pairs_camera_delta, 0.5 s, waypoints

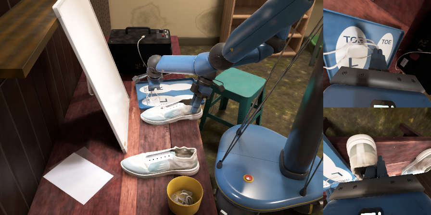R 141 8 1276, -34 89 29, 34 40 -85, 9. L -52 -97 1424, -13 41 90, -18 -91 39, 1. Base. Camera 825, 1 -80 -60

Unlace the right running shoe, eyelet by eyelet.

R: position x=+0 y=+3 z=+3 rotation rx=+0.3 ry=+0.0 rz=+0.0 grip=-9 | L: position x=-2 y=+13 z=+20 rotation rx=+1.7 ry=-5.0 rz=+2.3 grip=-1 | base forward=+0 left=+0 turn_left=+0.0
